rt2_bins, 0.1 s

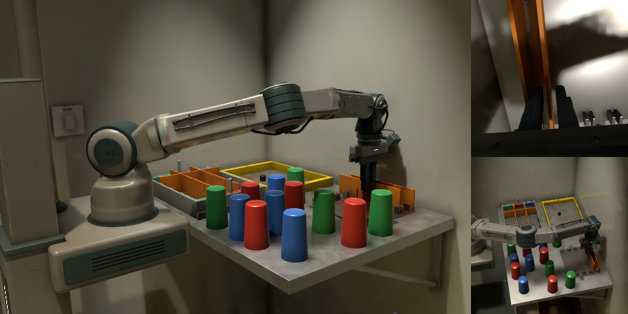R 711 -174 52, 0 0 -100, -100 0 0, 15. Base. Camera -288 -1002 413, 54 81 -21, 83 -56 -3

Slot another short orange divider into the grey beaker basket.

0 128 128 128 128 128 128 255 128 128 128
